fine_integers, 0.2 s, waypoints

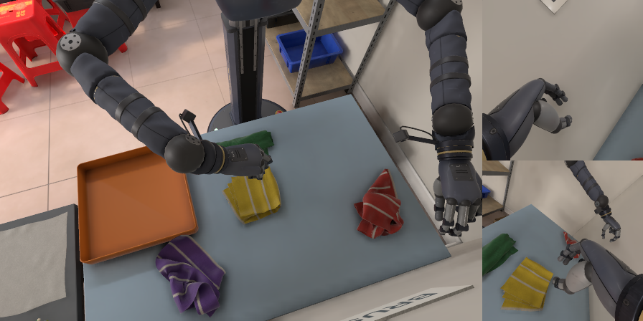R 544 -178 214, 0 14 -99, -1 99 14, 34, tips 15 22 125, 24 72 125, 6 72 125, -10 40 66, -21 39 60. L 799 184 232, 58 -8 -81, -72 41 -56, 30, tips 15 -24 124, 23 -69 125, 6 -69 125, -10 -40 66, -21 -39 60. Base. Camera 829 -262 847, -44 10 -89, 28 96 -3
54361,-17752,21425,136,-31337,-2209,3449,1494,2213,12460,2381,7165,12528,648,7158,12529,-979,4000,6603,-2143,3890,5962,79883,18371,23217,-13830,22132,-5448,2972,1460,-2428,12423,2343,-6912,12508,587,-6887,12516,-967,-4013,6608,-2122,-3905,5951,0,0,0

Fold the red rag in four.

54355,-17756,21439,135,-31336,-2211,3423,1514,2220,12458,2379,7172,12525,645,7165,12526,-983,3991,6603,-2085,3900,5901,78847,18572,20678,-14345,23070,-3809,2986,1471,-2406,12425,2341,-6917,12506,585,-6892,12513,-975,-3981,6573,-2073,-3907,5913,0,-1,-3
